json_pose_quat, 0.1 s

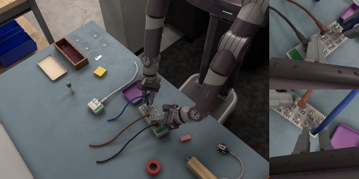R 536 -43 861, 32 15 -93, 43 -90 1, 24. L 589 40 848, 35 -70 -62, -90 -43 -1, 0. Camera 982 383 1838, -38 -43 -82, -66 75 -9
{"right": {"position": [0.536, -0.043, 0.861], "rotation": [0.038, -0.959, -0.219, -0.177], "gripper": 0.024}, "left": {"position": [0.589, 0.040, 0.848], "rotation": [0.226, 0.760, -0.481, 0.373], "gripper": 0.000}}

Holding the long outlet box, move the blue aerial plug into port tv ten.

{"right": {"position": [0.536, -0.042, 0.862], "rotation": [0.038, -0.959, -0.219, -0.176]}, "left": {"position": [0.584, 0.039, 0.836], "rotation": [0.225, 0.766, -0.482, 0.360]}}
